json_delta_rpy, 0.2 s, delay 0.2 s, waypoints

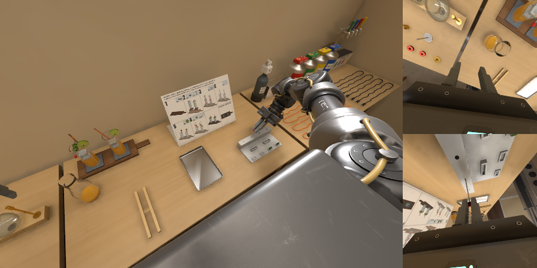R 437 -562 115, -1 71 -71, -100 -1 0, 8. L 505 394 295, 0 0 -100, 26 -96 0, 42. Base. Head -30 51. Camera 116 -38 748, 54 -31 -78, -50 -87 0

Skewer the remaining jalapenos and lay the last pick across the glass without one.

{"right": {"position": {"x": -8.7, "y": 5.0, "z": 50.0}, "rotation": {"roll": -0.2, "pitch": 0.0, "yaw": 0.5}, "grip": 0.00}, "left": {"position": {"x": 0.5, "y": 0.3, "z": -0.1}}}
